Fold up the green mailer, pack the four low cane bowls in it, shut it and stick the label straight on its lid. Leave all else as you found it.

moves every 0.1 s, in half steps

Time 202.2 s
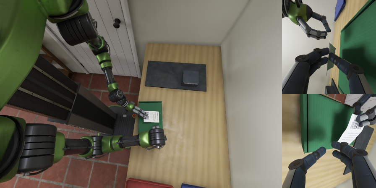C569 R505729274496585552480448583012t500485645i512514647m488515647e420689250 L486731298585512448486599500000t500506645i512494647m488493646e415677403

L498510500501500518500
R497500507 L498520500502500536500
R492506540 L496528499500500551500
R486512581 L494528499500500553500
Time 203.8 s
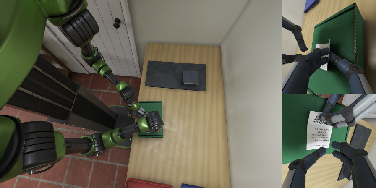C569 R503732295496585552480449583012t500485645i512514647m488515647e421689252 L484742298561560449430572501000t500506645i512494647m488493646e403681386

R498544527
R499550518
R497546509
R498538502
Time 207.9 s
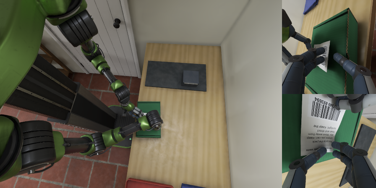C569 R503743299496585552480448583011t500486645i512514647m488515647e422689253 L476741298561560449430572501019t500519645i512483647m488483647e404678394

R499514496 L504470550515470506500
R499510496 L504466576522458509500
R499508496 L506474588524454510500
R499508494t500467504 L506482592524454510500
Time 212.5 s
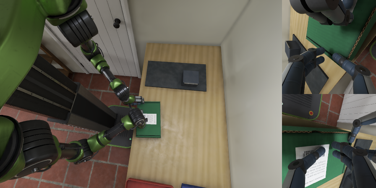C569 R479743303497585552481449584014t500483646i512514647m488515647e405689244 L478744326567574503427566482017t500516645i512483647m488483647e403678395

R534508523 Lt500526504
R556506509t500495502 Lt500526504
R571504501500500500500
R576502496 Lt500526504
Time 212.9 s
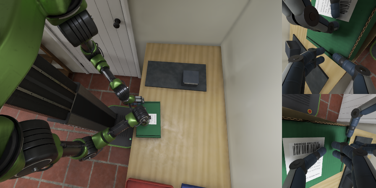C569 R486744306496585552482448584011t500486645i512514647m488515647e411689248 L478743326567574503427566482017t500517645i512483647m488483647e403678395

R576502496 Lt500527504
R576502494t500492503
R576502494 Lt500527504
R562502480
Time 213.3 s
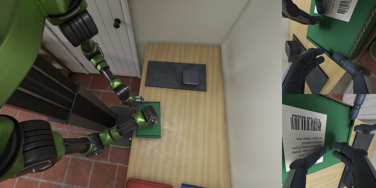C569 R498743306496585552481448584011t500486646i512514647m488515647e420689253 L478743326567574503427566482017t500517645i512483647m488483647e403678395

R539504453t500491502 Lt500528504
R515506429
R502506413
R484506424t500490502 Lt500528504
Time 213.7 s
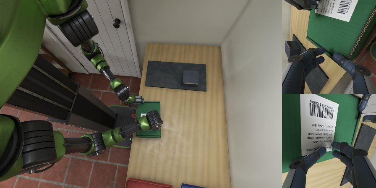C569 R503743297497585552481448584011t500486645i512514647m488515647e421689252 L478743326567574503427566482018t500517645i512483647m488483647e403678395

R462506451
R442506479
R428508495 Lt500529504
R423508500
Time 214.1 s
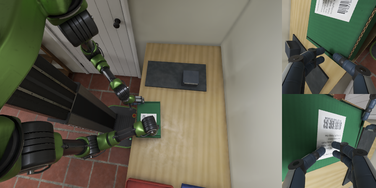C569 R496743291497585552481449584014t500484645i512514647m488515647e413689249 L478743326567574503427566482018t500517645i512483647m488483647e403678395

R423508502
R423510502
R423510502
R435510500 Lt500530504
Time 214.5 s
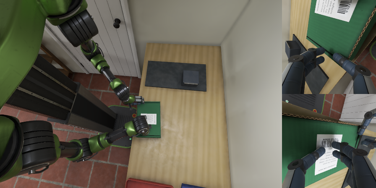C569 R485743292498586552481449584014t500483645i512514647m488515647e403688245 L478743326567574503427566482018t500517645i512483647m488483647e403678395

R457508499t500493503
R480496499 L502502498
R492472499t500493503 L502478498
R496464499t500494502 L502468498
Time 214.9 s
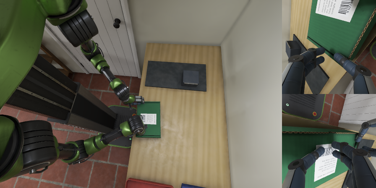C569 R478742292497586552481449584017t500480647i512514647m488515647e399688243 L479742326567574503427566482023t500523647i512483647m488483647e403678395

R498468498t500499500 L498474498
R498484498t500505498 Lt500515501
Rt500506498 Lt500505500
Rt500505498 Lt500498500
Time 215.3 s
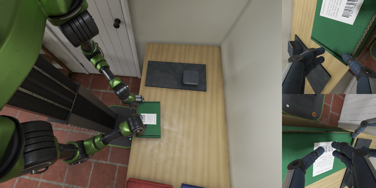C569 R478738292497585552482449584016t500481646i512514647m488515647e399688243 L479739325566575503427566482040t500540649i512483647m488483647e402677395

Lt500494499
Lt500490499
Lt500485497
R500502500 L498500500t500485497
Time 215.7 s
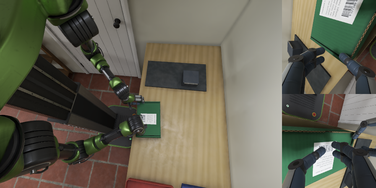C569 R478738292497585552482448584013t500484645i512514647m488515647e399688243 L478739326566575503427566482030t500530648i512483647m488483647e402677395

Lt500489498
R500502500 Lt500494499
L498500500
hold
R500500500
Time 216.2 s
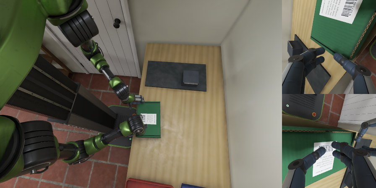C569 R479739292497585552481448584013t500484645i512514647m488515647e399688243 L478739326566575503427566482019t500519646i512483647m488483647e402677395

hold
R499494496t500496500i500505500m500504500 L498494502t500503500i500496500m500496500
R499462480497504496500t500488500i500513500m500513500 L499462518t500510500i500490500m500489500
R496430460496510490500t500488500i500513500 L498430539
R491426429494514487500 L489420571
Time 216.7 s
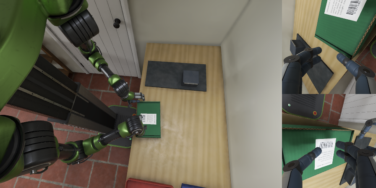C569 R479732288501586551483450585035t500473645i512525647m488525647e397688242 L478732330566575503427566482036t500527646i512474647m488474647e399676396

R484446401494516487500 L478430593
R481468392494514487500 L469448602
R481478394494514489500 L469458598
R483480393494512489500 L474468579
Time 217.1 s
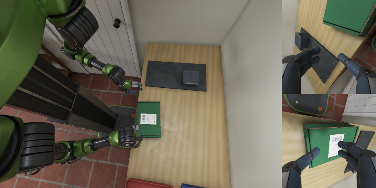C569 R476726271511587548486454588039t500471645i512528647m488527647e386685243 L474723346566575502427565482039t500529646i512473647m488472647e378666391

R484480387494514487500 L485480547
R483480379494514487500
R482480375494516485500 L501498506
R485484393494514489500
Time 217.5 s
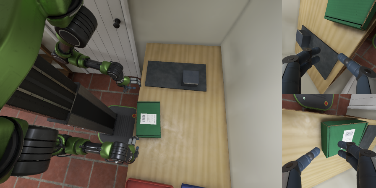C569 R473722251521587544490457590039t500471645i512528647m488527647e377682253 L473721350566575503427566482039t500529646i512473647m488472647e368662382

R489490431495510493500
hold
hold
hold
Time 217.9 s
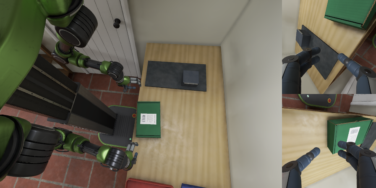C569 R472721245525588542492459591039t500471645i512528647m488527647e376681260 L473721350566575503427566482039t500529646i512473647m488472647e368662382

hold
hold
hold
hold
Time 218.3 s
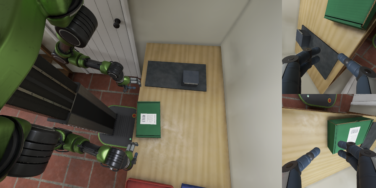C569 R472721245525588542492459591039t500471645i512528647m488527647e375681260 L473721350566575503427566482039t500529646i512473647m488472647e368662382

hold
hold
hold
hold
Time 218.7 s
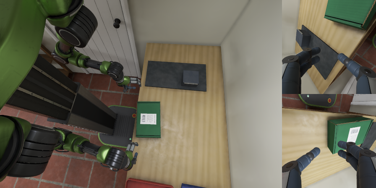C569 R472721245525588542492459591039t500471645i512528647m488527647e375681260 L473721350566575503427566482039t500529646i512473647m488472647e368662382

done
